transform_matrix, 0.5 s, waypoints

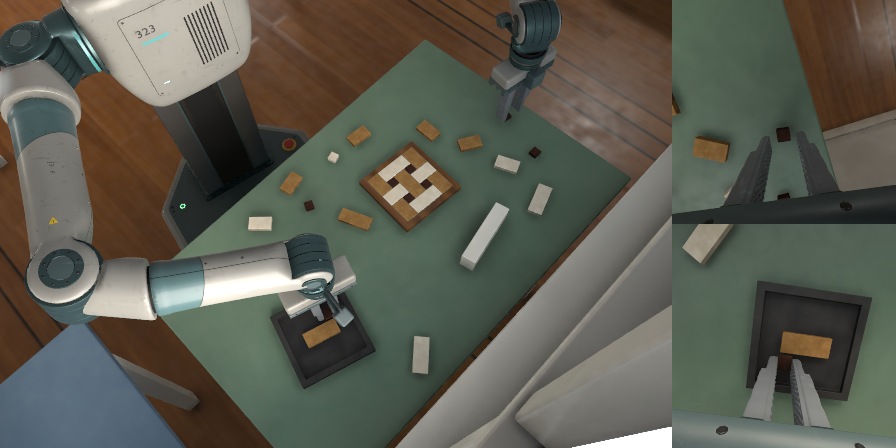R 631 -36 40, 0 0 -100, -10 -99 0, 18. L 472 545 35, 0 0 -100, -4 100 0, 35. Base. Camera 951 -109 1096, -40 16 -90, 54 84 -8
right matrix: 0.995 -0.101 0.000 0.631 -0.101 -0.995 0.001 -0.036 0.000 -0.001 -1.000 0.040; gripper: 0.018
left matrix: -0.999 -0.035 0.004 0.472 -0.035 0.999 0.000 0.545 -0.004 0.000 -1.000 0.035; gripper: 0.035
base: 0.000 0.000 0.000

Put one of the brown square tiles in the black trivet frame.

right matrix: 0.995 -0.100 0.000 0.630 -0.100 -0.995 0.001 -0.038 0.000 -0.001 -1.000 0.034; gripper: 0.013
